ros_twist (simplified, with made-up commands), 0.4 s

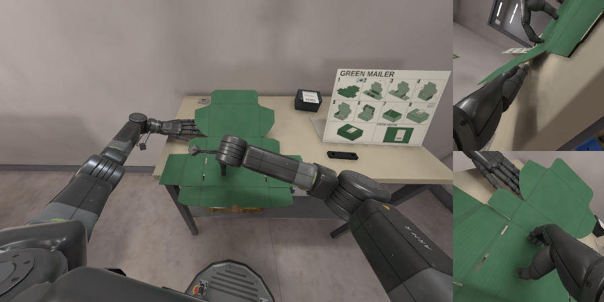R 459 121 897, 0 7 -100, 98 20 2, 70, tips 15 4 124, 21 90 126, 4 89 125, -12 90 122, -27 92 108. L 602 333 865, 43 -41 -80, -2 89 -46, 30, tips 55 -104 75, 26 -143 97, 4 -154 102, -18 -145 97, -40 -123 85. Base. Head 13 45. Camera 89 20 1385, 66 16 -73, 23 -97 -1

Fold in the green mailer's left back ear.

right_twist: {linear: {x: 0.000, y: 0.000, z: 0.000}, angular: {x: 0.00, y: 0.00, z: 0.00}}
right_gripper: {position: 0.076}
right_thumb: {thumb_x: 0.000, thumb_y: 0.000, thumb_z: 0.000}
right_index: {index_x: 0.000, index_y: 0.000, index_z: 0.000}
right_middle: {middle_x: 0.000, middle_y: 0.000, middle_z: 0.000}
right_ring: {ring_x: 0.000, ring_y: 0.000, ring_z: 0.000}
right_little: {little_x: 0.000, little_y: 0.000, little_z: 0.000}
left_twist: {linear: {x: -0.114, y: 0.050, z: -0.050}, angular: {x: 0.19, y: 0.35, z: 0.17}}
left_gripper: {position: 0.030}
left_thumb: {thumb_x: 0.000, thumb_y: 0.000, thumb_z: 0.000}
left_index: {index_x: 0.000, index_y: 0.000, index_z: 0.000}
left_middle: {middle_x: 0.000, middle_y: 0.000, middle_z: 0.000}
left_ring: {ring_x: 0.000, ring_y: 0.000, ring_z: 0.000}
left_little: {little_x: 0.000, little_y: 0.000, little_z: 0.000}
cmd_vel: {linear: {x: 0.000, y: 0.000}, angular: {z: 0.000}}
head: {pan: 0.00, tilt: 0.00}
